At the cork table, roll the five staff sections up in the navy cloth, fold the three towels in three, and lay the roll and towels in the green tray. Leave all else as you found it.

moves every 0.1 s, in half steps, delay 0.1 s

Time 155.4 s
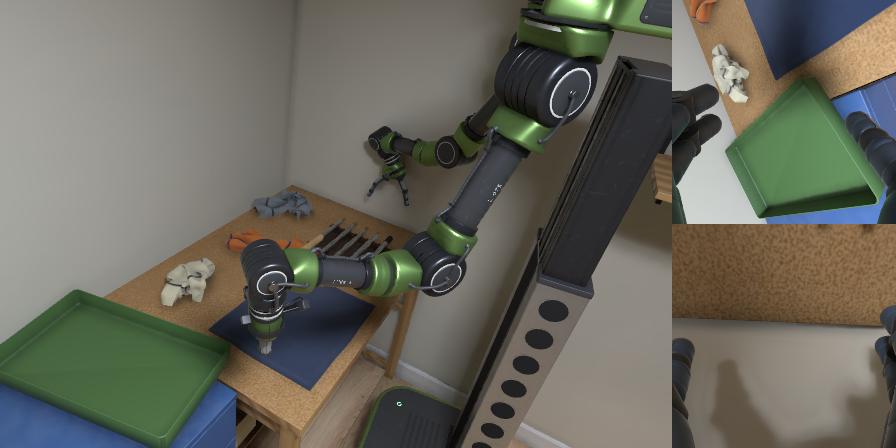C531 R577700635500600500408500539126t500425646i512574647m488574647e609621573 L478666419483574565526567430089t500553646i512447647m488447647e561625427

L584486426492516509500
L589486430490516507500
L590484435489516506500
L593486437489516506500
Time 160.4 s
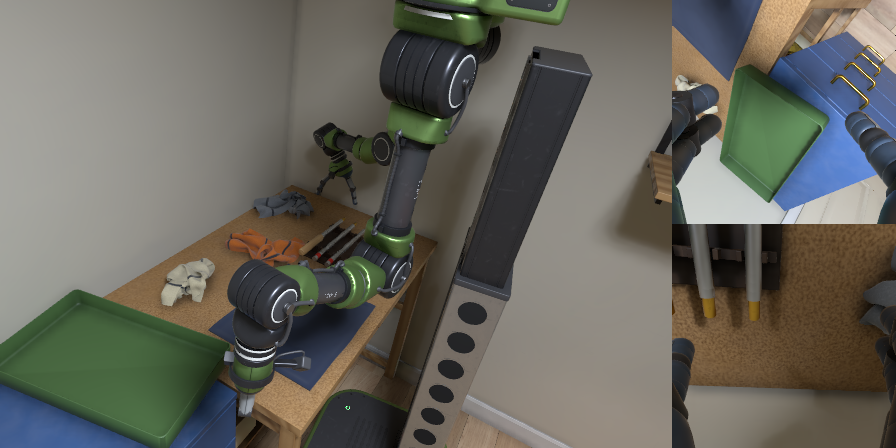C531 R526700627500600500408500539126t500425646i512574647m488574647e558621566 L479657379494586550495550414089t500553646i512447647m488447647e535630428

R501500496t500506500i500494500m500494500
R504500490501500501500t500512500i500488500m500488500
R508502483501502504500t500511500i500489500m500489500
R510502479t500511499i500490499m500490499
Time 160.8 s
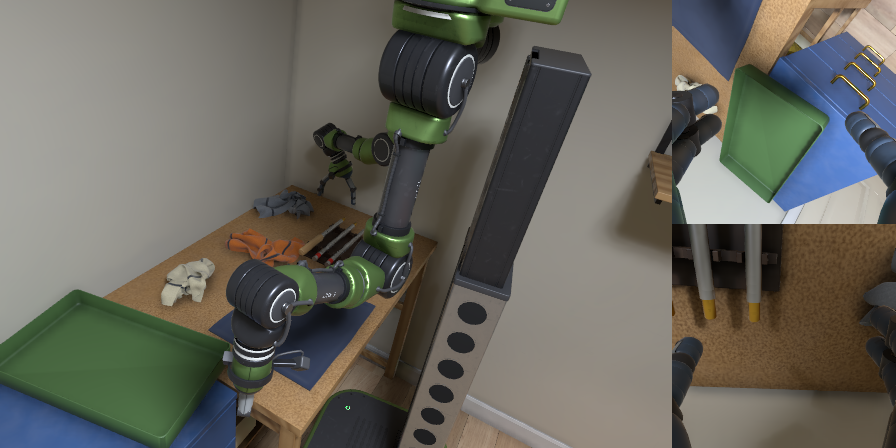C531 R526700626499600500408499539110t500436646i512563647m488563647e559622564 L479657379494586550496550414089t500553646i512447647m488447647e535630428

R510502484501502504500t500511500i500489500m500489500
Rt500511500i500489500m500489500
Rt500512500i500488500m500488500
R501500499t500511500i500489500m500489500
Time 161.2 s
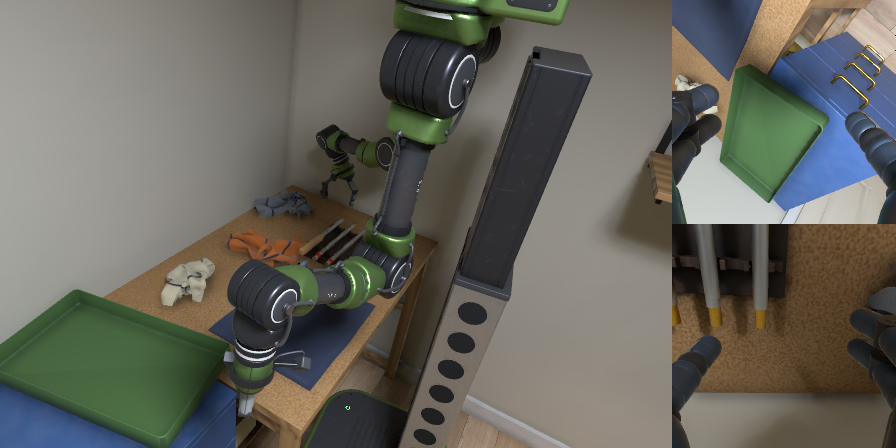C531 R527700624498600501408497540087t500447646i512552647m488552647e560623562 L479657379494586550496550414089t500553646i512447647m488447647e535630428

Rt500511500i500489500m500489500
Rt500511500i500488500m500488500
Rt500512500i500488500m500488500
Rt500512500i500488500m500488500
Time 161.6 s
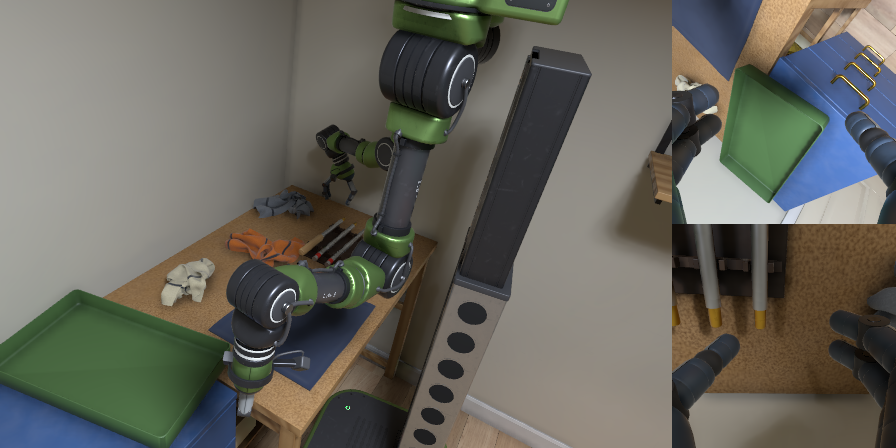C531 R527700624498600501408498540059t500461646i512538647m488538647e560623562 L479657379494586550496550414089t500553646i512447647m488447647e535630428

R501498499t500505500i500497500m500497500
Rt500508498i500494499m500494499
R501498499t500504500i500496500m500496500
Rt500504500i500495500m500495500
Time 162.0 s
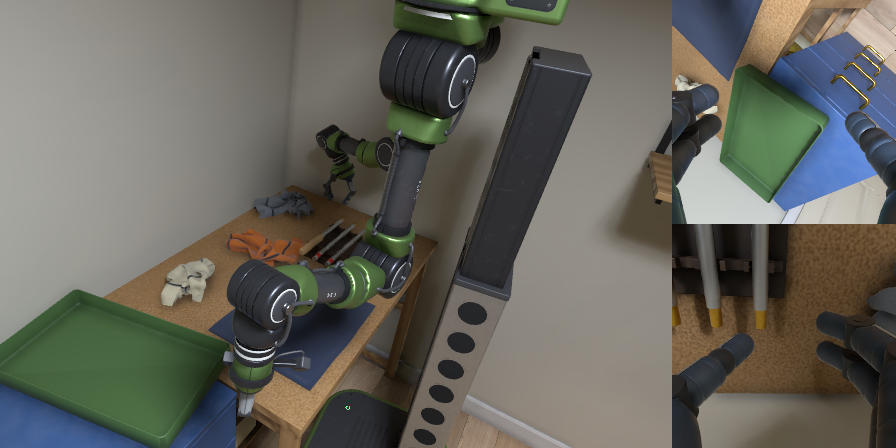C531 R527700624498600501408498540041t500471645i512529646m488529646e561623562 L479657379494586550496550414089t500553646i512447647m488447647e535630428

Rt500506499i500495499m500495499
Rt500517495i500487497m500487497
Rt500504499i500496499m500496499
Rt500495502i500502501m500502501
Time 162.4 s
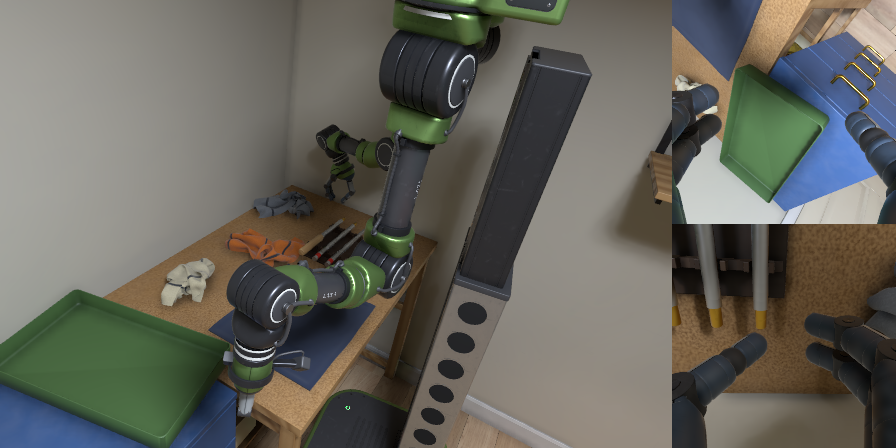C531 R527700623498600501408498540020t500483643i512520645m488520645e561623561 L479657379494586550496550414089t500553646i512447647m488447647e535630428

Ri500506502m500506502
R501500496t500496501i500502501m500502501
R501502490501500501500
R500510477503502503500
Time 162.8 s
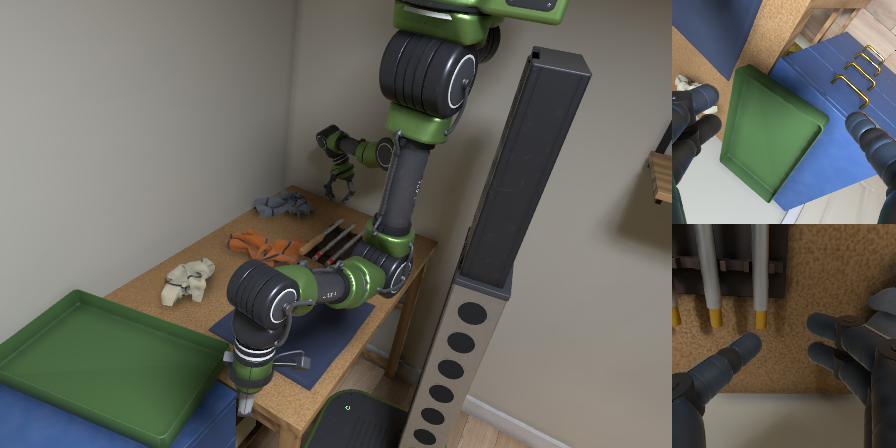C531 R527700623498600501408497540031t500476645i512524647m488524647e561624561 L479657379494586550496550414089t500553646i512447647m488447647e535630428

R498518462504504504500
R497526446504506504500
R498530431503508506500
R498532422504508507500
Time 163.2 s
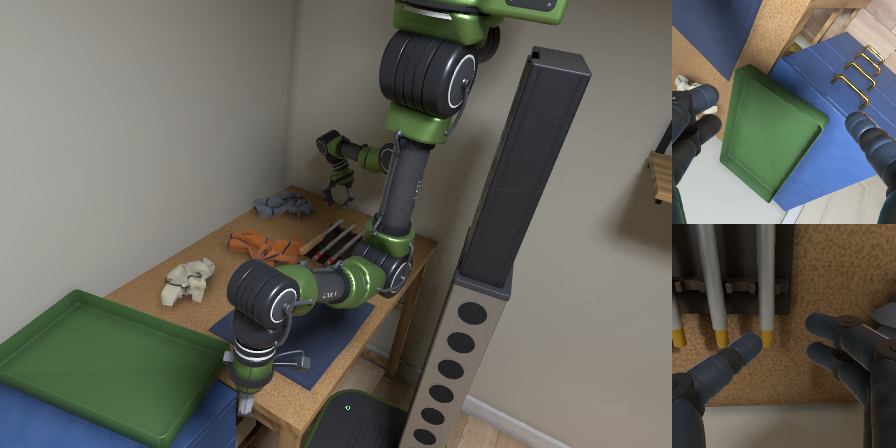C531 R526704617496600503409495542030t500476645i512523646m488523646e563625557 L479657379494586550496550414089t500553646i512447647m488447647e535630428

R501532419503510508500
R505530418503510508500
R508528418503510508500
R511524421501510507500
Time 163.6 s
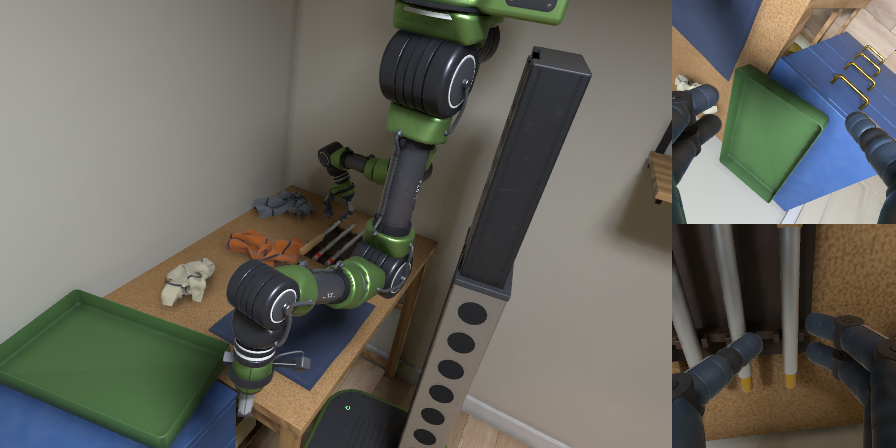C531 R526709603492599506412490547030t500476645i512523646m488523646e569628547 L479657379494586550496550414089t500553646i512447647m488447647e535630428

R512520428501508507500
R512514442501508504500
R511510458
R506506475500504503500
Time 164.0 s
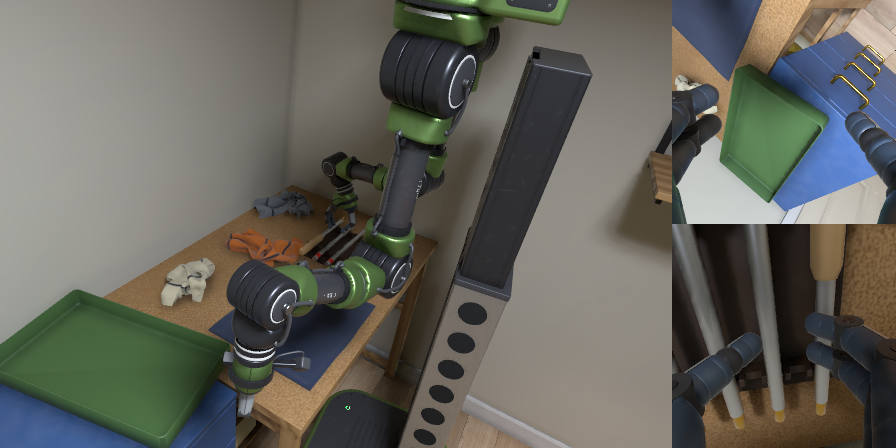C531 R528713591489599508415487551030t500476645i512523646m488523646e576630537 L479657379494586550496550414089t500553646i512447647m488447647e535630428

R504504487
hold
hold
hold
hold
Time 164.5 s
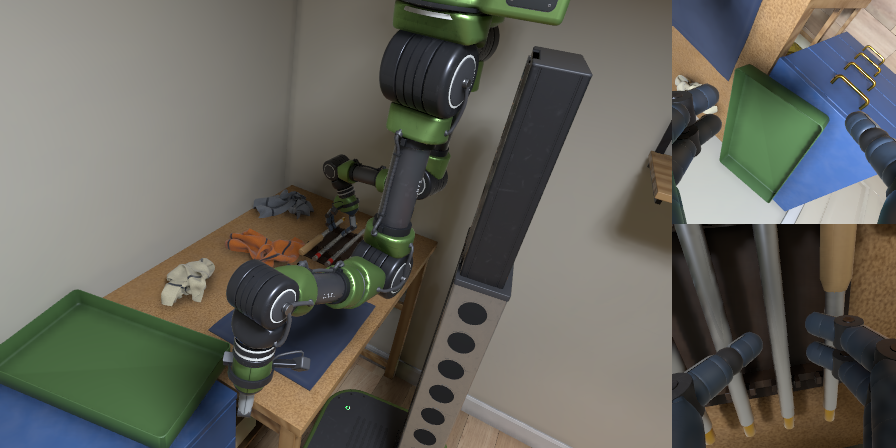C531 R528713589488599508416486552030t500476645i512523646m488523646e578630535 L479657379494586550496550414089t500553646i512447647m488447647e535630428

hold
R503500500
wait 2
R503504500
R503510500
R503520500
R503530500
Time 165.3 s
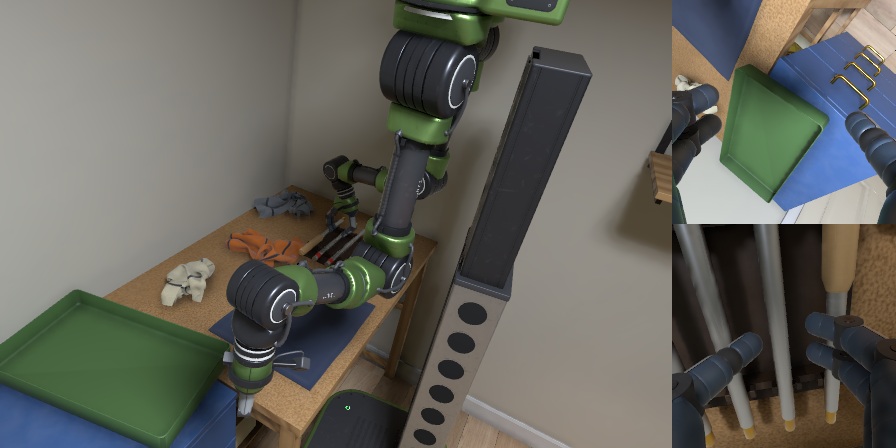C531 R529715589488599508416486552030t500476645i512523646m488523646e578630536 L479657379494586550496550414089t500553646i512447647m488447647e535630428

R503536500
R503538500
R503530500
R504520499
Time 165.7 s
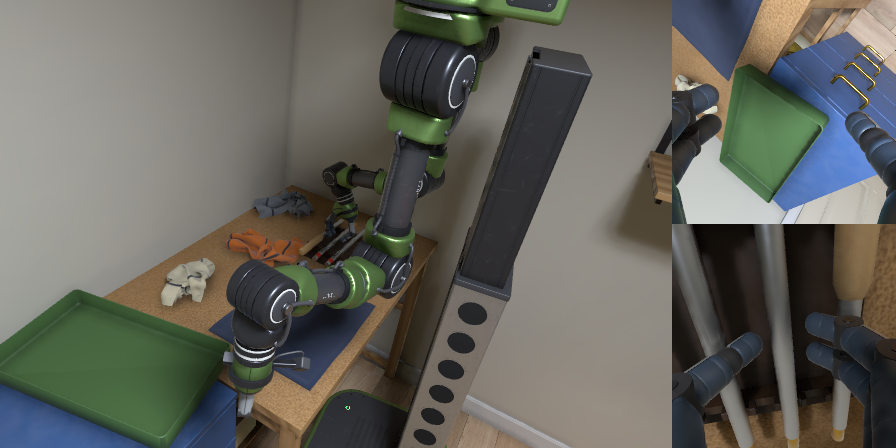C531 R529721589488599508416486552030t500476645i512523646m488523646e577630537 L479657379494586550496550414089t500553646i512447647m488447647e535630428

R503510500
hold
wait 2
Rt500504500i500495500m500495500
hold
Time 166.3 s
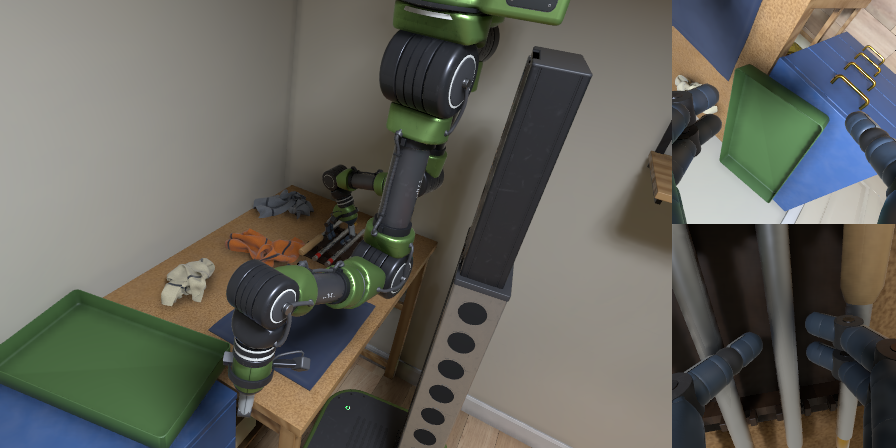C531 R529723589488599508416486552030t500476645i512523646m488523646e576630538 L479657379494586550496550414089t500553646i512447647m488447647e535630428

Ri500495500m500495500
Rt500504500i500495500m500495500
Ri500495500m500495500
Rt500504500i500495500m500495500
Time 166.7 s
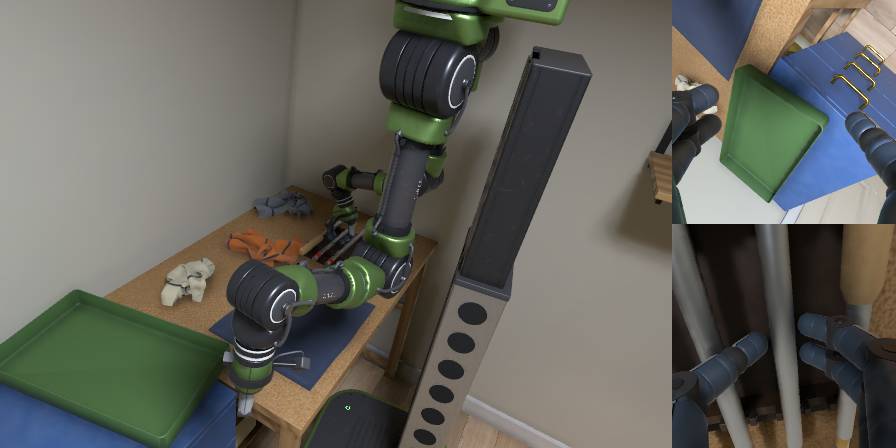C531 R529723589488599508416486552018t500481645i512517647m488517647e576630538 L479657379494586550496550414089t500553646i512447647m488447647e535630428

Rt500504500i500495500m500495500
Rt500504501i500500499m500500499
Rt500501500i500498499m500498499
Rt500506497i500494497m500494497
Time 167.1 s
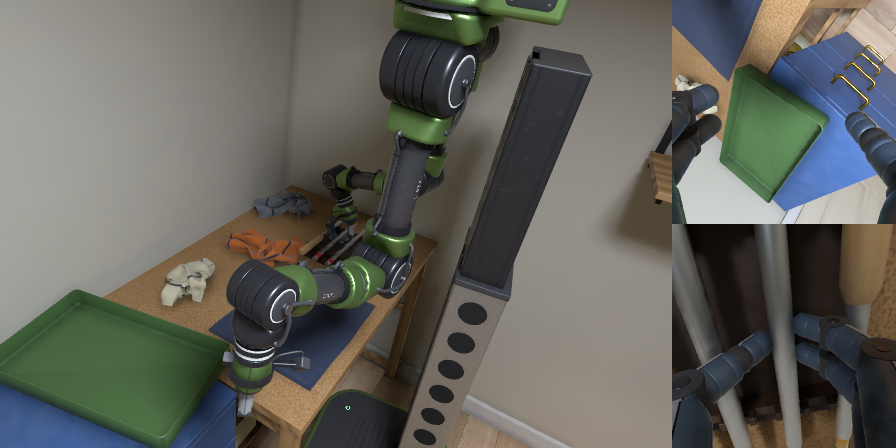C531 R529723589488599508416486552014t500484646i512515647m488515647e576630538 L479657379494586550496550414089t500553646i512447647m488447647e535630428

Rt500510495i500489497m500489497
Rt500511495i500489496m500489496
hold
hold
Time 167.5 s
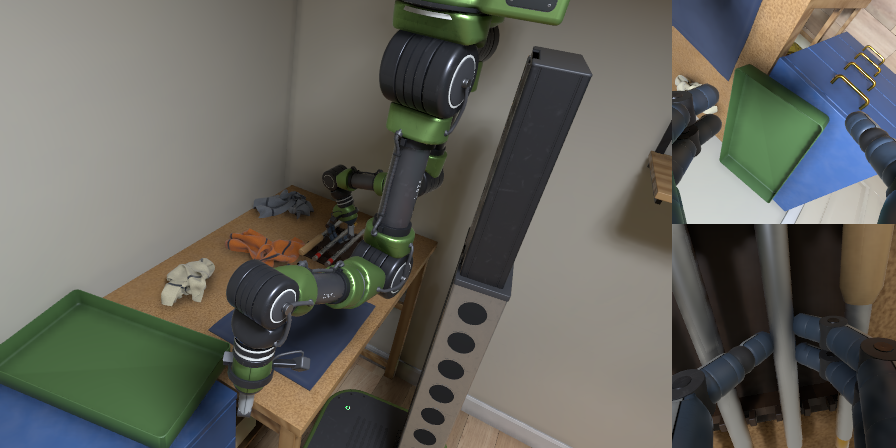C531 R529723589488599508416486552011t500485645i512514646m488514646e576630538 L479657379494586550496550414089t500553646i512447647m488447647e535630428

hold
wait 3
R504488499
R504476499
R503460497
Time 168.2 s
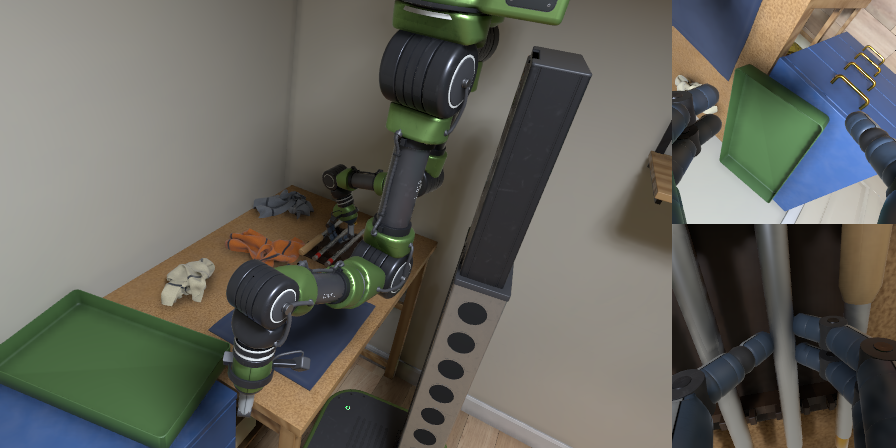C531 R529722589488599508416486552011t500485645i512514646m488514646e576630537 L479657379494586550496550414089t500553646i512447647m488447647e535630428

R497450492501500501500
R483452466501500504500
R467462437504498507500
R456478414504498507500
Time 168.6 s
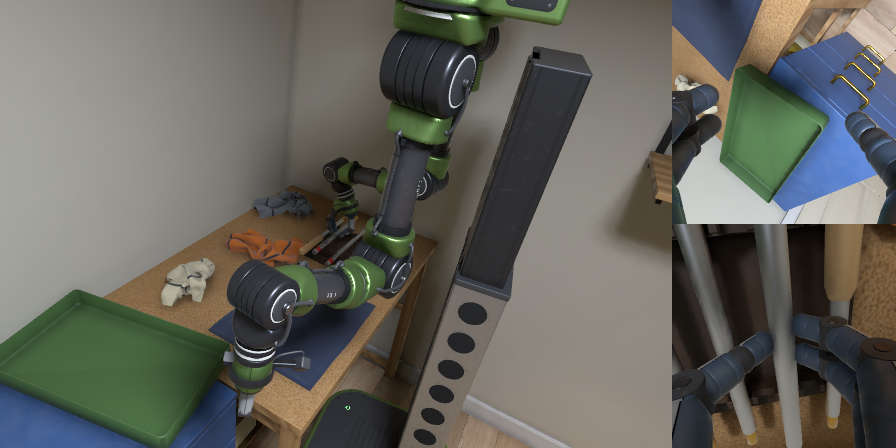C531 R527714586487599508416484552011t500485645i512513646m488513646e579630535 L479657379494586550496550414089t500553646i512447647m488447647e535630428

R453488405
R451496404
R453500405
R451502407
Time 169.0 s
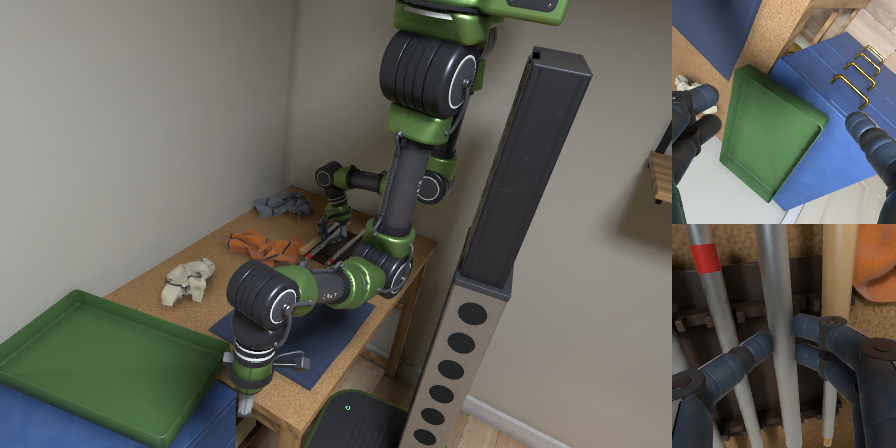C531 R519712570485598511416482551011t500485645i512513646m488513646e584630531 L479657379494586550496550414089t500553646i512447647m488447647e535630428

R450504408
R449504407
R450504405499498501500
R451506404
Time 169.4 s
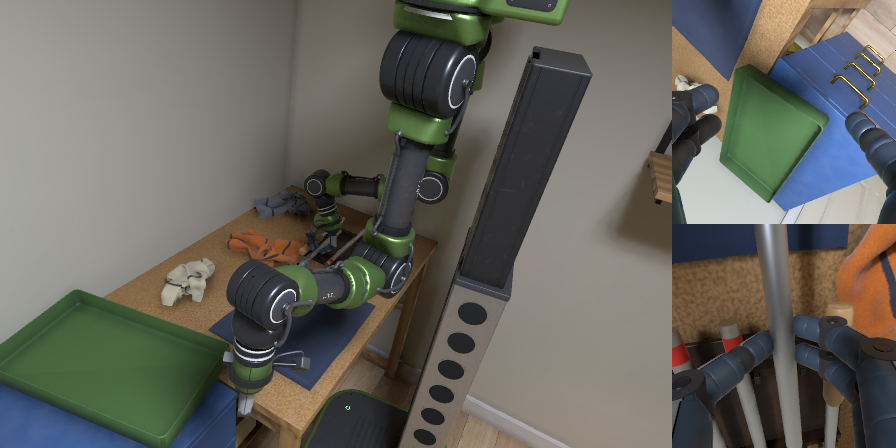C531 R509713552485598511416481551011t500485645i512513646m488513646e582630532 L479657379494586550496550414089t500553646i512447647m488447647e535630428

R450506405
R451506407
R451506407
R451508410
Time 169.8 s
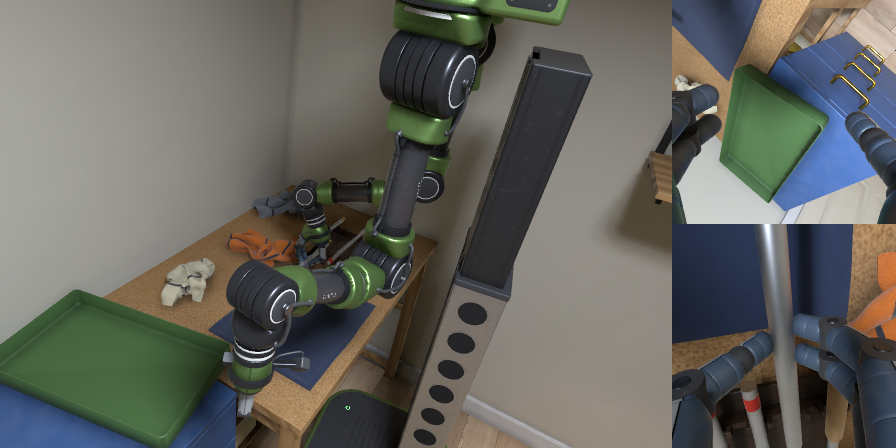C531 R501714538485598511416481550011t500485645i512513646m488513646e578630533 L479657379494586550496550414089t500553646i512447647m488447647e535630428

R451510410
R453510411
R454510413
R457518415496498499500
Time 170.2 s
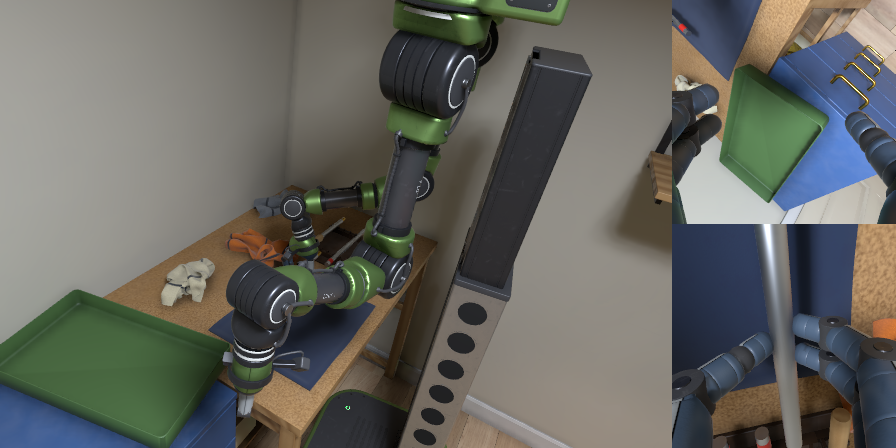C531 R493716522484598511416481550011t500485645i512513646m488513646e569630532 L479657379494586550496550414089t500553646i512447647m488447647e535630428

R459526420493498493500
R463536427493500490500
R467540437493500490500
R477534455493500493500
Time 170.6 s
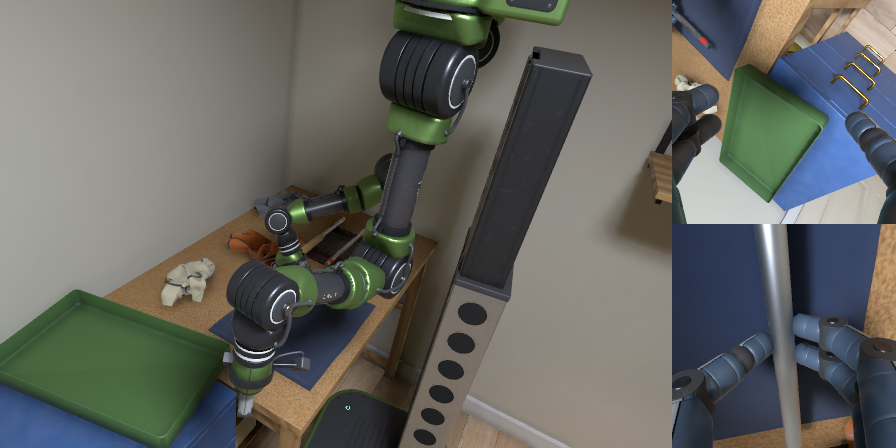C531 R485721509488599508415486550011t500485645i512513646m488513646e556627528 L479657379494586550496550414089t500553646i512447647m488447647e535630428

R486524469
hold
hold
hold
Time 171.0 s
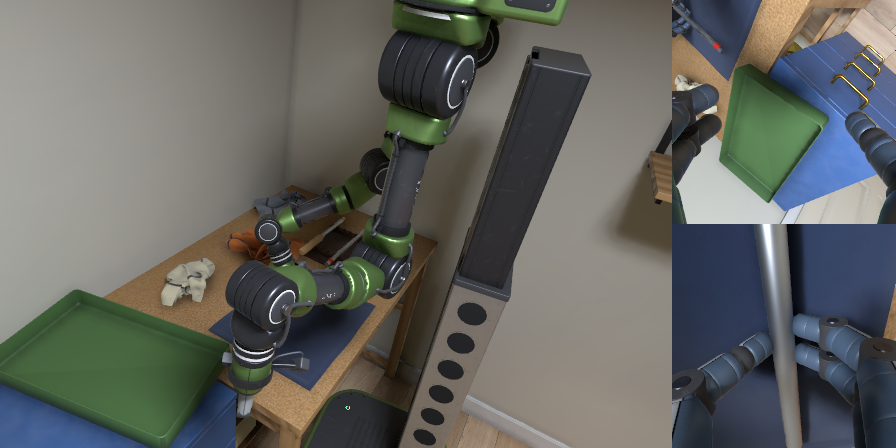C531 R483725503491599506414489551011t500485645i512513646m488513646e545623525 L479657379494586550496550414089t500553646i512447647m488447647e536630428

R501498501
hold
hold
R501502501
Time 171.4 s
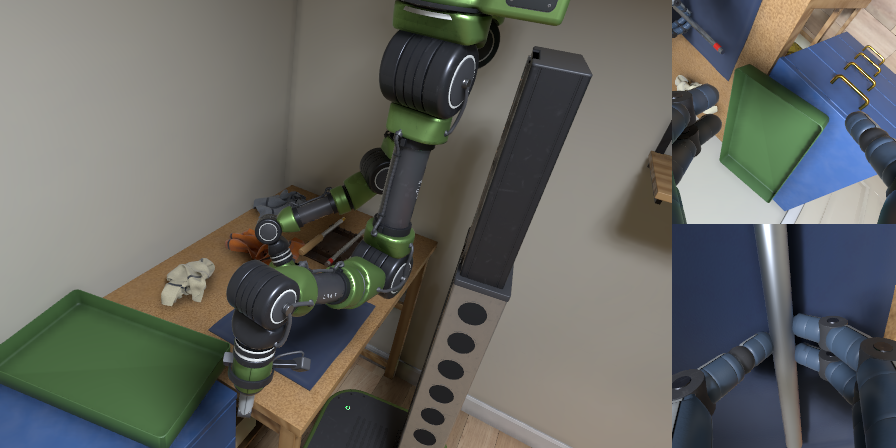C531 R483725503491599506414489551011t500485645i512513646m488513646e545623525 L479657379494586550496550414089t500553646i512447647m488447647e536630428

R501504501
R501510501
R500512503500500500500
R500514503
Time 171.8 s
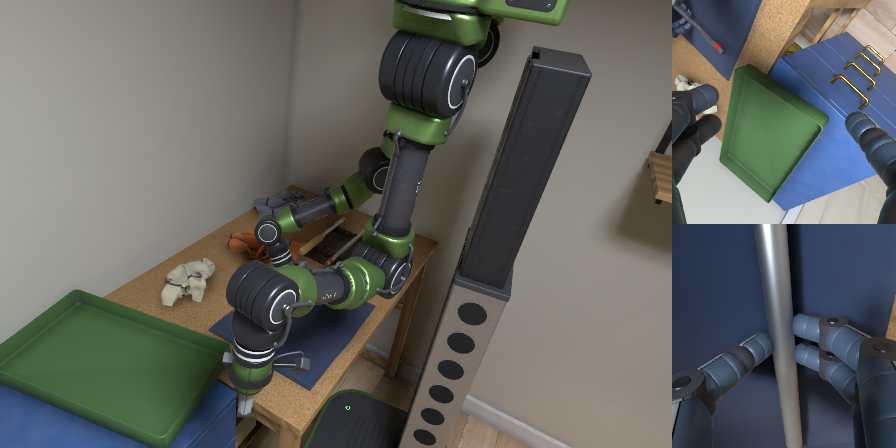C531 R482726503491599506414489551011t500485645i512513646m488513646e544622525 L479657379494586550496550414089t500553646i512447647m488447647e535630428

R500510503
hold
hold
hold
hold
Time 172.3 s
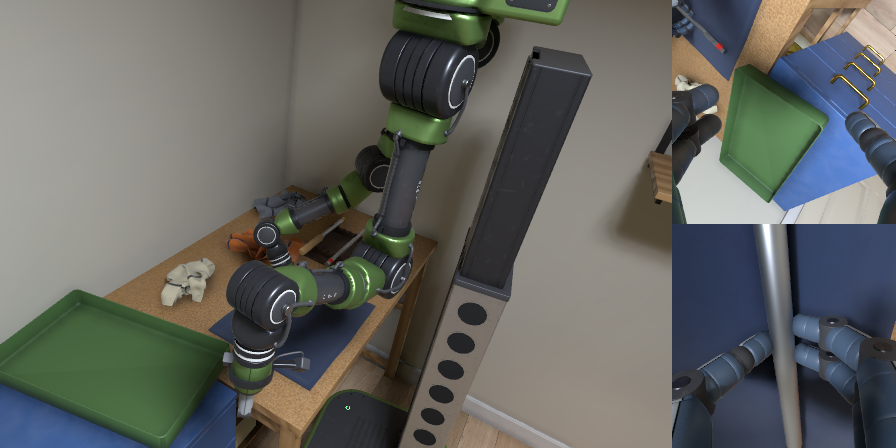C531 R482728504491599506414489551011t500485644i512513646m488513646e541621524 L479657379494586550496550414089t500553646i512447647m488447647e535630428

Rt500506497i500495498m500495498
Rt500498500i500503500m500503500
Rt500492501i500509500m500509500
Rt500491501i500510500m500510500
Rt500491502
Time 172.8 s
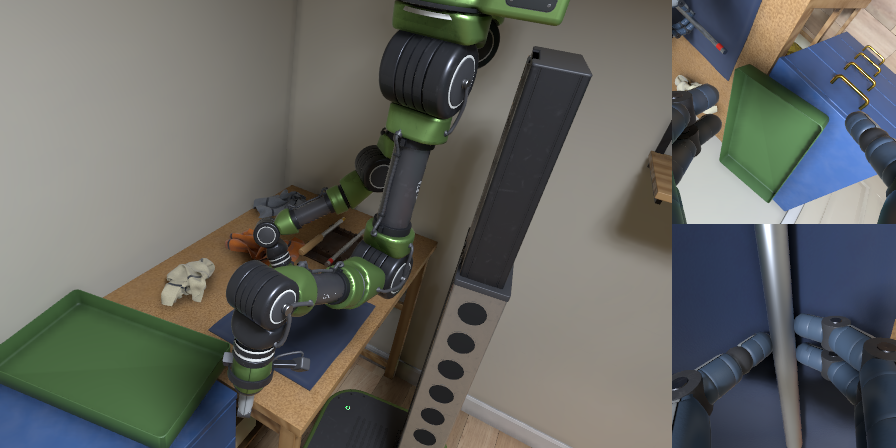C531 R482728504491599506414489551016t500483644i512517646m488516646e541621524 L479657379494586550496550414089t500553646i512447647m488447647e535630428

Rt500491502i500503501m500503501
R506502500
Rt500492501
hold
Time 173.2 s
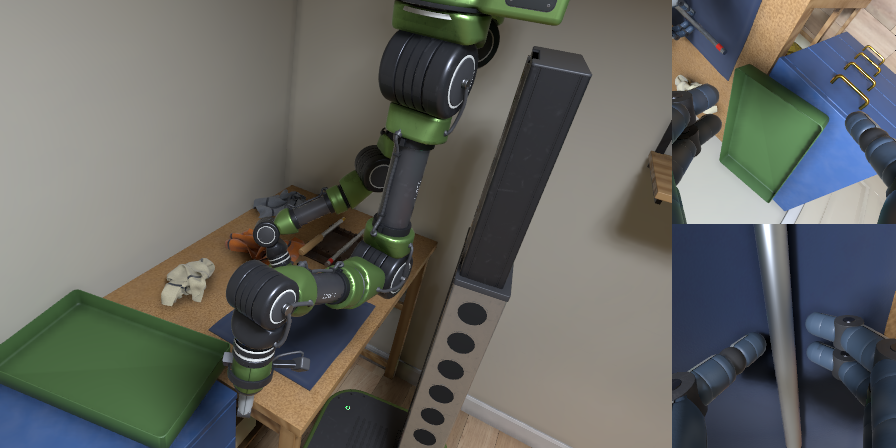C531 R482728504491599506414489551028t500478645i512524647m488524647e541621524 L479657379494586550496550414089t500553646i512447647m488447647e535630428

Rt500492502
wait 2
R507492501t500493502
R508480503
R510464510
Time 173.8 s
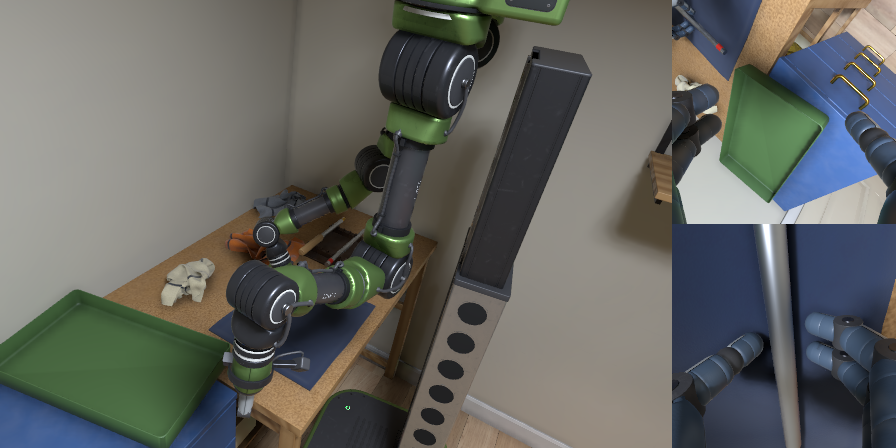C531 R482728504491599506414489551031t500475646i512523647m488523647e541621524 L479657379494586550496550414089t500553646i512447647m488447647e535630428

R511450520
R517450537503500503500t500504499
R524456552503500506500t500505499
R531466571504502507500t500505499
